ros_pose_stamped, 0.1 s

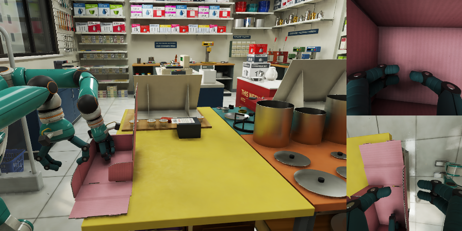R 464 -187 919, 16 1 -99, -99 -1 -16, 48, tips 0 -33 129, 12 32 131, -12 32 130. L 538 44 831, 25 10 -96, 3 -100 -9, 18, tips 0 19 129, 12 -17 131, -12 -17 131. Base. Camera 713 -809 1254, 9 95 -29, 100 -10 0
right_pose: {position: {x: 0.4644, y: -0.1869, z: 0.9192}, orientation: {x: -0.707, y: 0.702, z: -0.055, w: 0.060}}
right_gripper: {position: 0.0481}
right_thumb: {thumb_x: 0.0000, thumb_y: -0.0332, thumb_z: 0.1294}
right_index: {index_x: 0.0115, index_y: 0.0320, index_z: 0.1306}
right_middle: {middle_x: -0.0115, middle_y: 0.0321, middle_z: 0.1305}
left_pose: {position: {x: 0.5380, y: 0.0436, z: 0.8314}, orientation: {x: -0.991, y: -0.010, z: -0.129, w: 0.047}}
left_gripper: {position: 0.0183}
left_thumb: {thumb_x: 0.0000, thumb_y: 0.0185, thumb_z: 0.1291}
left_index: {index_x: 0.0115, index_y: -0.0171, index_z: 0.1307}
left_middle: {middle_x: -0.0115, middle_y: -0.0166, middle_z: 0.1307}
base: {forward: 0.0000, left: 0.0000, turn_left: 0.000}

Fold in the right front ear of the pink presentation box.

right_pose: {position: {x: 0.4643, y: -0.1866, z: 0.9194}, orientation: {x: -0.707, y: 0.702, z: -0.055, w: 0.060}}
right_thumb: {thumb_x: 0.0000, thumb_y: -0.0338, thumb_z: 0.1290}
right_index: {index_x: 0.0115, index_y: 0.0324, index_z: 0.1304}
right_middle: {middle_x: -0.0115, middle_y: 0.0319, middle_z: 0.1304}
left_pose: {position: {x: 0.5376, y: 0.0436, z: 0.8217}, orientation: {x: -0.991, y: -0.010, z: -0.129, w: 0.046}}
left_gripper: {position: 0.0186}
left_thumb: {thumb_x: 0.0000, thumb_y: 0.0184, thumb_z: 0.1291}
left_index: {index_x: 0.0115, index_y: -0.0175, index_z: 0.1307}
left_middle: {middle_x: -0.0115, middle_y: -0.0172, middle_z: 0.1306}
